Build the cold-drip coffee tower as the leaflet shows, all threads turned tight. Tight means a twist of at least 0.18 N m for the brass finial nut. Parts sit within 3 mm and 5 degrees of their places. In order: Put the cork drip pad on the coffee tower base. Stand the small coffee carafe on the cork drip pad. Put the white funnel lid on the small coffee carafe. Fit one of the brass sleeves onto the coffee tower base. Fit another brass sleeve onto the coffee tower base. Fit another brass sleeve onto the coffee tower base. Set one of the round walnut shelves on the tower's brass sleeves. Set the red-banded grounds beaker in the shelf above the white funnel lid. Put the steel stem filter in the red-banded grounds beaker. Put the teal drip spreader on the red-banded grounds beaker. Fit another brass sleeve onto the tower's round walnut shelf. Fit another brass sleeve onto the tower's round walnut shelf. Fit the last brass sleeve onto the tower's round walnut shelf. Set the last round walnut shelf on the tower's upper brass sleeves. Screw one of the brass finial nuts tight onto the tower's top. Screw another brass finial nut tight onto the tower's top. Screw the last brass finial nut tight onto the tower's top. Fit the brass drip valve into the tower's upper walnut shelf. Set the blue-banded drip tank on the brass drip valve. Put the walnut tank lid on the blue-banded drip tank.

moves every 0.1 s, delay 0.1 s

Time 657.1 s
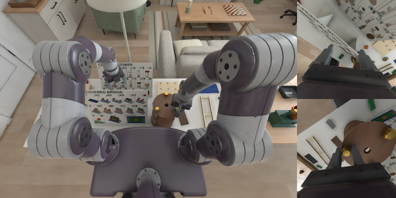C562 R542657314500600501401500517033e545537284 L454650350500600500584500554080e454549296 E500562

R501499499500444500500
R500499499500444500500
R500499499500444500500
R500500499500443499500
R500500499500443499500
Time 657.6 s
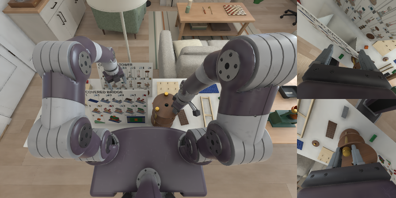C562 R542657314500600501436500423033e546537285 L454650350500600500584500554080e454549296 E500562

R500499499500444500500
R500499499500445500500
R500499499501444500500
R500499499500444500500
R500499499500444500500
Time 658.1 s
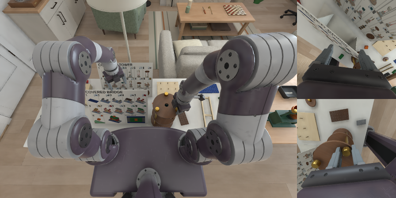C562 R542657314500600501544501410033e545537285 L454650350500600500584500554080e454549296 E500562

R500500499500444500500
R500500499500444500500
R500499499500447500500
R500499500501467500500
hold
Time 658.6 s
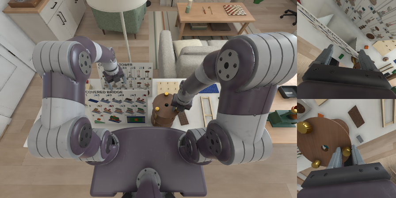C562 R542657314500600500598500481033e545537285 L454650350500600500584500554080e454549296 E500562

R500499499500498500500
hold
hold
R500500499500524500481
R500500499500547500500
